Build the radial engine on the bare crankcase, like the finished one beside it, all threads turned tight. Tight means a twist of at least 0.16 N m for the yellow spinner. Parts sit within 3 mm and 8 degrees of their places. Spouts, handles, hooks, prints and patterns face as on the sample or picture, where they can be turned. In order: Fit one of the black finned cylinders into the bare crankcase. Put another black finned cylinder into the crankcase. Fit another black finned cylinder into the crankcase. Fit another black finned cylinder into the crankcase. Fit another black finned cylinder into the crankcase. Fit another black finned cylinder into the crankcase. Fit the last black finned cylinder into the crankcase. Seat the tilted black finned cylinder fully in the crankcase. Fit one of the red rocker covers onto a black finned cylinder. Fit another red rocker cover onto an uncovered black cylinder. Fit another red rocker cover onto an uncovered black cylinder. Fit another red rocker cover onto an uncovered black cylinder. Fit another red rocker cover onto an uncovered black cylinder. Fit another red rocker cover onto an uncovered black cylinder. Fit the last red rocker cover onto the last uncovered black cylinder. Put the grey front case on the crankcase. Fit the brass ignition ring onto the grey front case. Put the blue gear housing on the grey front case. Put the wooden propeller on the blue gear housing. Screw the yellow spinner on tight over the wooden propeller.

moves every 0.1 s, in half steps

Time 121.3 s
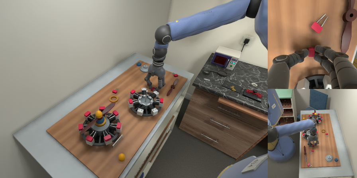C542 R539661434499600499580500440016t500478677i515517678m485515679e639533434

Rt500497500i500503500m500503500
Rt500496500i500504500m500504500
Rt500494500i500509500m500510500
Rt500486500i500518500m500522499
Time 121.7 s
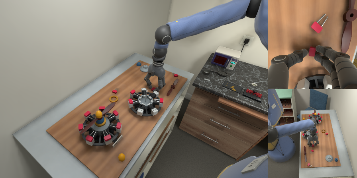C542 R539661434499600499580500440023t500473677i515521678m485518679e639533434

Rt500489500i500520499m500524498
Rt500494500i500518499m500522498
Ri500511499m500515499
Rm500509499
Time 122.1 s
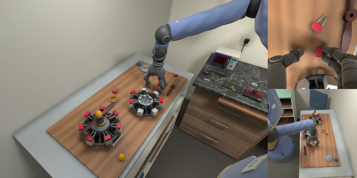C542 R539661434499600499580500440055t500464677i515542677m485541677e639533434

Ri500501500m500504500
R499494496i500498500m500499500
R500484497i500496500m500496501
R500478497502504499500i500495500m500494501
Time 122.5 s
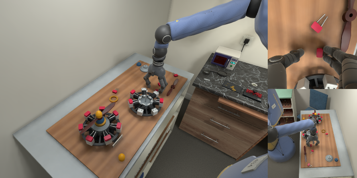C542 R539660434499600499580500440056t500464677i515542677m485544677e639533434

R500480497502512499500i500494501m500493501
R500484497500522500500i500495501m500493501
R500490497500530500500m500494501e503502500
R500492497500536500500i500497500e500502500
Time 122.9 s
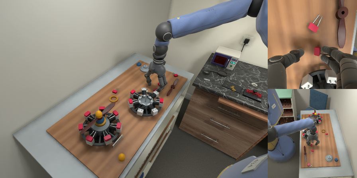C542 R539657434499600500570500429050t500464677i515536678m485536678e640532433

R499494498500538500500m500497500
R500494497500538500500m500498500
R500494497500538500500
R499492496500538500500
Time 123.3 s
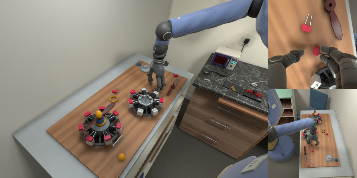C542 R539656434499600500547500412048t500464677i515534678m485534678e641533434

R500494497502538499500
R500494497502538499500e498502501
R499494498500536500500
R499492498500536500500m500501500
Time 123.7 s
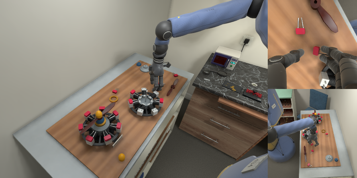C542 R539655434500600500520500402048t500464677i515534678m485533678e641534434

R500494497500538500500
R500494497500538500500
R500494497500538500500m500501499e503504500
R500494497500538500500
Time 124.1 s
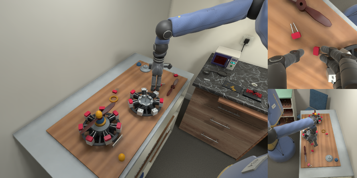C542 R539655434499600500491500400048t500464677i515534678m485534678e641535434

R499492496500538500500i500501500
R502494496500538500500m500501500
R503494498500536500500
R502496499500536500500
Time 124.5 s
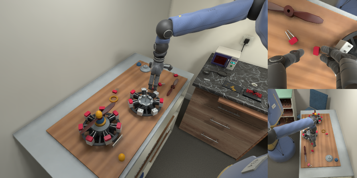C542 R539654434499600500463499407049t500464677i515535678m485535678e643536434

R500498497500538500500e500502500
R500500497502534499500
R500502497502524499500
R499506496500512500500m500500501
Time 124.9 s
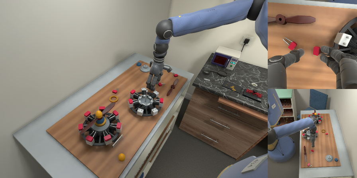C542 R539654434500600500442500419049t500464677i515535678m485535678e642536434

hold
hold
R500496497500500500500
hold
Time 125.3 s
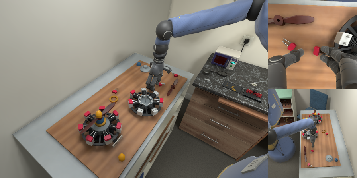C542 R539655434500600500440499420049t500464677i515535678m485535679e642537434

Ri500499500
hold
R499496498500502500500
R499492498500512500500
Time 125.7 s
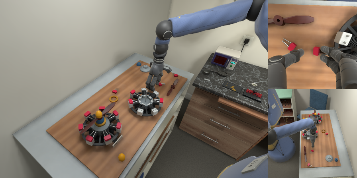C542 R539655434500600500439499421048t500464677i515534678m485535679e642537434

R500486497500524500500
R500484497500530500500
R499484496502534499500m500500499
R499486496502536499500
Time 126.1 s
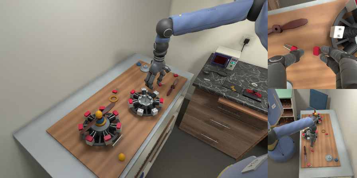C542 R539652434500600500422500437048t500464677i515534678m485535678e643537434

R498486497500536500500i500501500e502496499
R498486497500536500500e499482496
R499484496500536500500e495474494
R498486494500536500500e496482495
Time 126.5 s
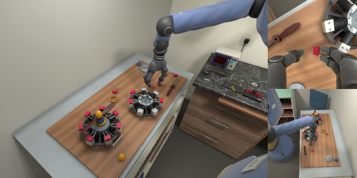C542 R539650434500600500408500461049t500464677i515535678m485535678e642533433

R496486495500536500500m500499500e499494498
R495488494500536500500
R494488492500536500500
R493494491500536500500
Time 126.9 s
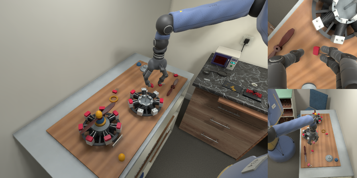C542 R538648433499600500401499488048t500464677i515535678m485534678e642532433

R494500492500536500500m500500501
R495504494502536499500
R496506495502536499500e495508504
R498508494500536500500
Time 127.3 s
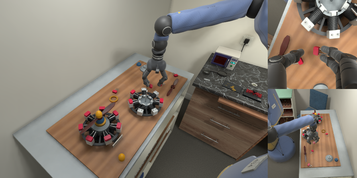C542 R537650432500600500401500516049t500464677i515535678m485535679e640534434

R499510496500536500500
R499510496500536500500
R499508496501536502500e504510502
R500508497501536502500i500499500
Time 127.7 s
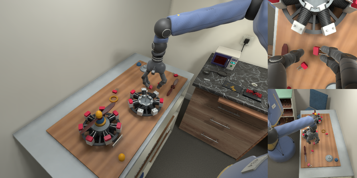C542 R537652432499600500409499542049t500464677i515535678m485535679e640536434

R500508497500534500500
R499510498500526500500
R500512497500516500500m500500499
R499508496500508500500
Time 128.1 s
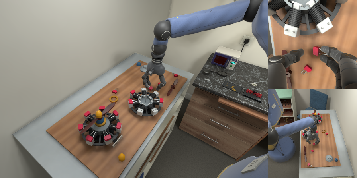C542 R537655432500600500418500557048t500464677i515534678m485534678e640538435

R499500496m500501499
hold
hold
hold
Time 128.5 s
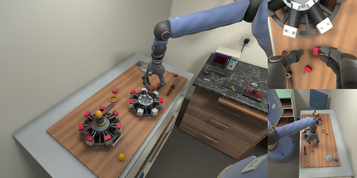C542 R536655432499600500418500557048t500464677i515534678m485535678e640539435

Ri500501500
Rt500506500i500495500m500496501
R500496500
Ri500495500
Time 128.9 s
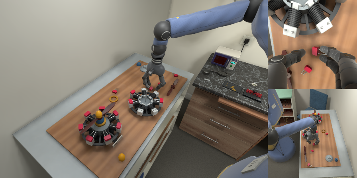C542 R536655432499600500418500557040t500469677i515531678m485532678e640539435

R498498501t500506500i500495500m500495500
R498500504t500505500i500495500m500494500
R498500507t500505500i500495500m500494500
R497498510t500505500i500495500m500494500
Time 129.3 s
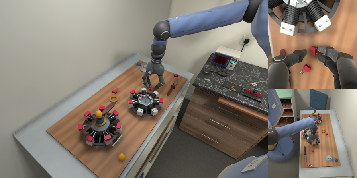C542 R536656434500600500418500557029t500474677i515525678m485527678e639539435

R496500511t500505500i500495500m500494500
R497500510t500505500i500495500m500494500
R497500510t500505500i500495500m500494500
R497500510t500505500i500495500m500494500
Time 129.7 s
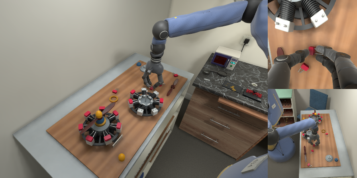C542 R535656437500600500418500557017t500480677i515519678m485520679e639539435

R499500508t500505500i500495500m500494500
R499498506t500505500i500495500m500494500
R500498503t500505500i500495500m500494500e497498500
R498498501t500505500i500495500m500494500
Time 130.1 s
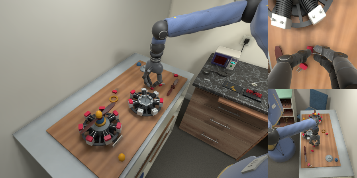C542 R535657438500600500418500557005t500486677i515514678m485513679e638539435

Rt500505500i500495500m500494499
Rt500505500i500495500m500494499
Ri500495500
Rt500504499i500497499
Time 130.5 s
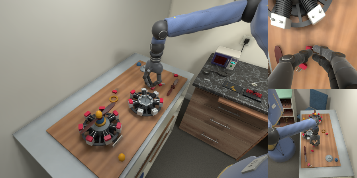C542 R535657439500600500418500557000t500490677i515510679m485510679e638539435

Rt500507496i500494497m500493497
Rt500506497
R499500498i500495498
R499502498t500503499m500496499
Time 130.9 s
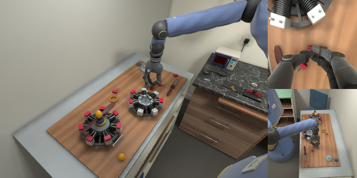C542 R535657439500600500418500557000t500493675i515507677m485507677e638539435

R499502498t500504499i500497499m500496499
R497504500t500505498m500495498
R494504499t500506498i500496499
R493504501m500495498
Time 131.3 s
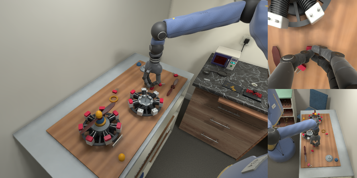C542 R534658439500600500418500557000t500495675i515507677m485506677e637540436

R496504501
R497506500t500502499i500498499m500497499
Rt500504498i500497498m500495498
Ri500496498
Rt500505498
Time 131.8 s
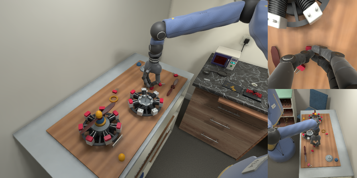C542 R534658440500600500418500557000t500495675i515507677m485506678e636540436

hold
hold
R499496498t500502499i500499499m500498498
R499488498t500488502i500510501m500511501
R500480497t500479501i500518501m500522501
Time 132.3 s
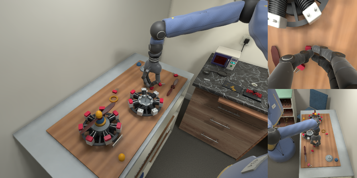C542 R534658440500600500418500557000t500493675i515508677m485507677e636540436

R502476496t500474501i500525501m500526501
R502476496500494500500t500478500i500521500m500521500
R500478497500486500500t500487500i500513500
R500482497500476500500m500505500e500488497
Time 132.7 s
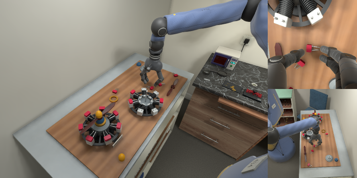C542 R534653440499600500414500551046t500465676i515533678m485534678e638538435

R500490497500468500500
R500492497502464499500
R500494497502462499500
R502494496500462500500
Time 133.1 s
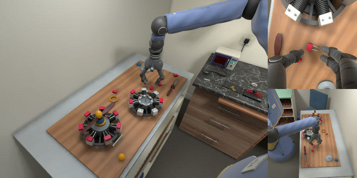C542 R534652440500600500403500526048t500464676i515534678m485535678e637535435

R504494495500464500500e503494498
R504496495500464500500
R502496496500462500500
R502498496500462500500
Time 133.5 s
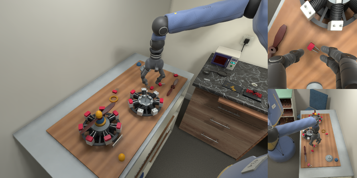C542 R535652439500600500400500498048t500464676i515534678m485535678e638534434

R502498496500464500500
R504500495500464500500e499494498
R504500495500464500500
R502498496500462500500
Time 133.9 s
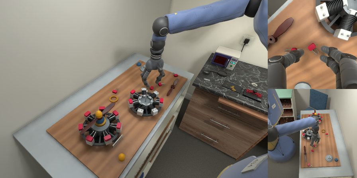C542 R535652439500600500405500470048t500464676i515534678m485535678e638533434

R502500496500462500500
R502500496500464500500
R502500496500464500500
R502498496501464502500
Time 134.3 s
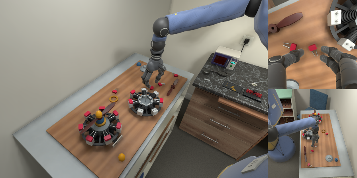C542 R536653439500600500417499445048t500464676i515534678m485535678e638532434

R502498496501464502500e500494497
R502500496500464500500
R502500496500462500500
R500500497500462500500
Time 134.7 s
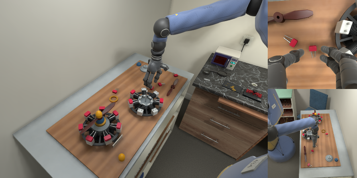C542 R536653438499600500436499423048t500464676i515534678m485535678e638531433

R500502497500466500500
R500504497500476500500
R500506497500486500500
R500504497502494499500
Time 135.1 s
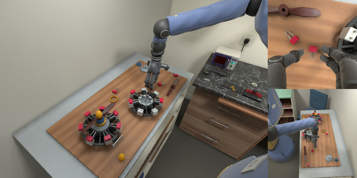C542 R536655438499600499448499414048t500464676i515534678m485535678e638531433

hold
R500496497500500500500
R500496497
Rt500504500i500496500m500496500
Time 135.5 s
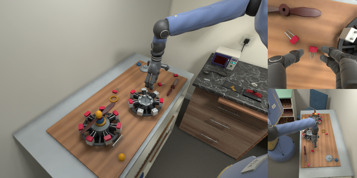C542 R536655438500600500449500414048t500464676i515534678m485535678e638531433

R499502496i500495500m500495500
R499506496500502500500t500504500m500495500
R500514497501506502500t500504500i500496500m500495500e497508502
R500518497501506502500t500504500i500496500m500495500
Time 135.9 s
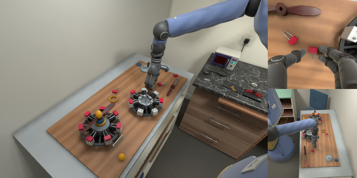C542 R536658438499600500447500415037t500469676i515529678m485529678e637532434

R500516497500504500500t500504500i500496500m500495500
R500514497t500504500i500496500m500495500
R499508496t500504500i500496500m500495500
R499504496t500504500i500496500m500495500
